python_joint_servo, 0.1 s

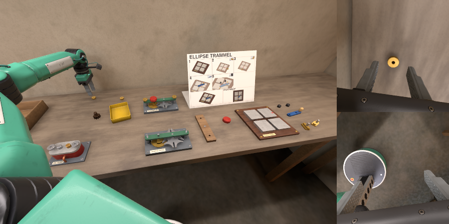R joints 19 129 13 105 -43 108 -159, 340 -448 1262, 0 0 -100, 0 -100 0, 110. L joints 113 72 -122 57 -79 86 107, 553 750 909, -1 0 -100, -83 -55 1, 51. Torso joints 535. Base. Head 24 41. Camera 130 35 1334, 68 31 -66, 41 -91 0
right.servo_j([0.324, 2.249, 0.227, 1.829, -0.748, 1.883, -2.781])
right.gripper.move(0.110)
left.servo_j([1.978, 1.250, -2.126, 1.002, -1.379, 1.508, 1.868])
left.gripper.move(0.051)
torso.move(0.535)
base.move(0.000, 0.000, 0.000)
head.move(0.421, 0.721)

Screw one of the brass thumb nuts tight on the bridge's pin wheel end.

left.servo_j([1.968, 1.253, -2.125, 1.003, -1.376, 1.499, 1.866])
left.gripper.move(0.046)
head.move(0.420, 0.721)
